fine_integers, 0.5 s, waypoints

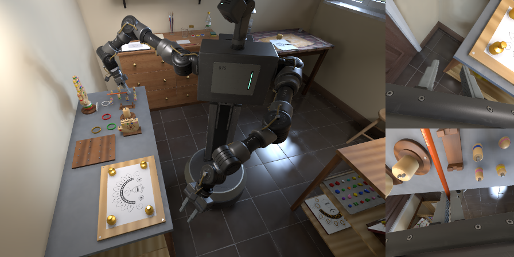R -76 -667 125, 13 42 -90, -92 -27 -27, 5. L 681 -160 100, 42 -42 -80, -71 -70 0, 42. Base. Camera 989 -110 883, -71 -7 -70, -12 99 1
-7638,-66689,12527,-22015,15574,1964,537,68149,-15960,9969,25582,-10679,8478,4208,0,0,0

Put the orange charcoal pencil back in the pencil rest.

-11221,-68394,9463,-22121,15569,1978,0,68169,-15972,9947,25583,-10680,8471,4207,2,0,-1
